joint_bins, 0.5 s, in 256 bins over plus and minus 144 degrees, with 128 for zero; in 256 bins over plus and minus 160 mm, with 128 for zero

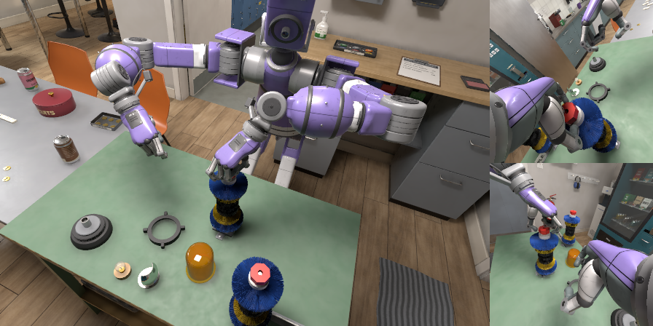R joints 123 64 -83 96 121 -68 -7, 500 -195 258, -28 28 -92, 71 71 0, 30, tips 16 16 107, 16 78 108, 6 44 75, -10 40 66. L joints 137 35 -96 114 77 -63 53, 499 5 245, 0 1 -100, -84 54 1, 32, tips 15 -14 108, 16 -79 108, 6 -43 72, -10 -40 65. Torso joints 399. Base. Camera 948 197 776, -68 -23 -70, -39 92 8

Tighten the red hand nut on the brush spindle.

128 128 128 128 128 128 128 79 128 128 128 128 128 128 128 128 128 128 128 128 131 112 126 121 129 98 180 84 128 128 128 128 128 128 128 128 128 128 128 129 128 128 128 128
